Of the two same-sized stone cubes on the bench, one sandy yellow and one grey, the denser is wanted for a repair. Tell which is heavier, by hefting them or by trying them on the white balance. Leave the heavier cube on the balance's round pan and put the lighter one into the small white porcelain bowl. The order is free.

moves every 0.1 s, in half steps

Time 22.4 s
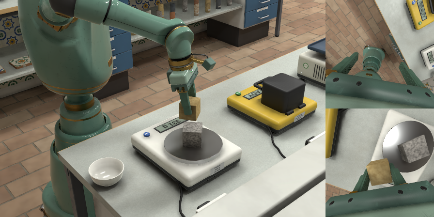C530 R512657513517598494468500405050e435575511 L519604622500600500488500401110e492564687

R405500441500510500500
R407498440499510502500
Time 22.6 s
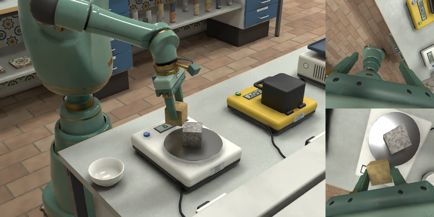C530 R502657506517598494465501406050e424579507 L519604622500600500488500401110e492564687

R412500444500510503500e411528483
R417502445500510503500e427494499
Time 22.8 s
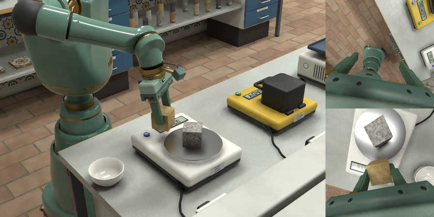C530 R493657500517598494461501408049e414583505 L519604622500600500488500401110e492564687

R415506441499510502500e437466512
R409512434498510503500
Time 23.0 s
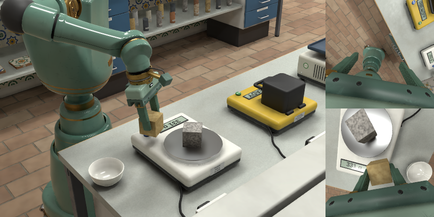C530 R484658494516598493458501409049e407580505 L519604622500600500488500401110e492564687

R410518430499512502500
R413522430499514502500
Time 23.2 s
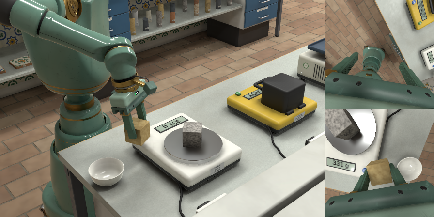C530 R475660487516598492455500411049e402577507 L519604622500600500488500401110e492564687

R421526435499512502500
R431524442499510502500
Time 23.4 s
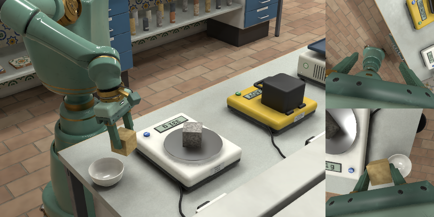C530 R466663480515598492450500413049e399575508 L519604622500600500488500401110e492564687

R448518455
R463512469500504500500
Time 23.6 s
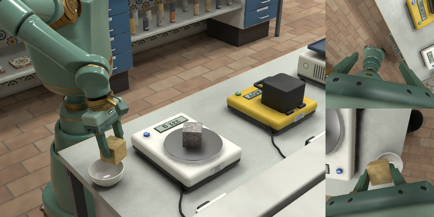C530 R460665475515599491448500414049e397576509 L519604622500600500488500401110e492564687

R480506483
R492500494
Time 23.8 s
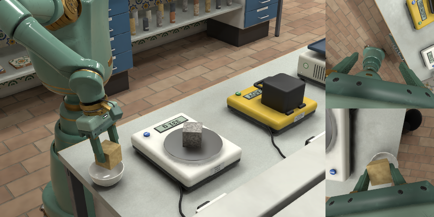C530 R458667473515599492447501415049e396576509 L519604622500600500488500401110e492564687

hold
hold
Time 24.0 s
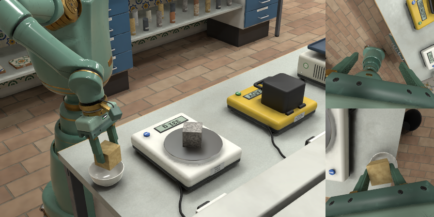C530 R458667473515599491447500415049e396576509 L519604622500600500488500401110e492564687

R491504496
R485512489
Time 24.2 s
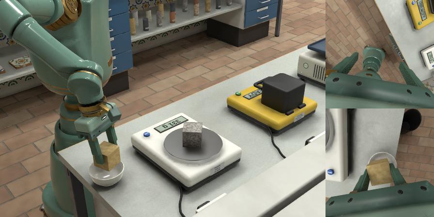C530 R457667472515599491448500415049e396576509 L519604622500600500488500401110e492564687

R489520492
R495526496
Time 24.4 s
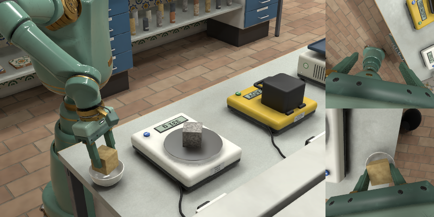C530 R456670471515599492448501415049e396577508 L519604622500600500488500401110e492564687

R497528500
R499528502
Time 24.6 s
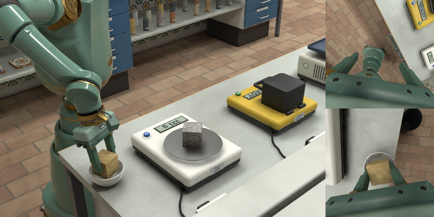C530 R456673471515599491448500415049e396579508 L519604622500600500488500401110e492564687

R499524502
R499518502
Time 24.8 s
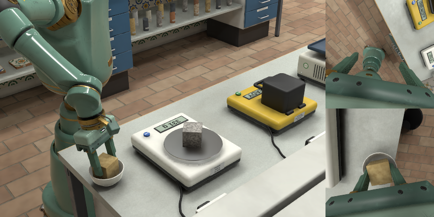C530 R456676471515599491448500415049e397580507 L519604622500600500488500401110e492564687

R499508502
hold
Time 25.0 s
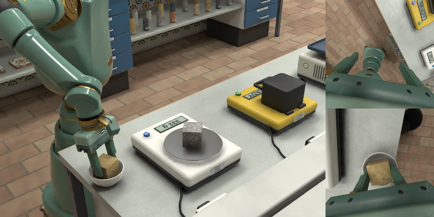C530 R456676471515598491448500415049e397581507 L519604622500600500488500401110e492564687

hold
R498502499500500500510
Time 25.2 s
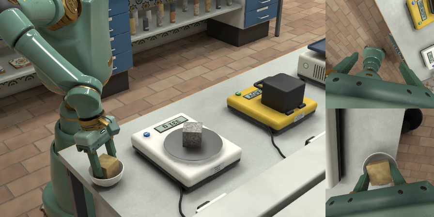C530 R456676471515598491448500415049e397581507 L519604622500600500488500401110e492564687

R498502499500500500507
R500500500
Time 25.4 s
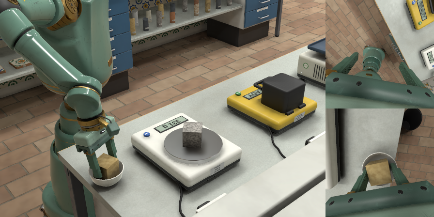C530 R456676471515598491447500415056e397581507 L519604622500600500488500401110e492564687

R500496503
R499482502
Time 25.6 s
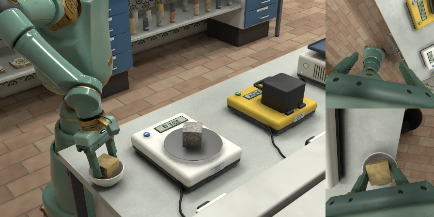C530 R456676471515599491447500415056e397581507 L519604622500600500488500401110e492564687

R500462500500500500511
R500434500
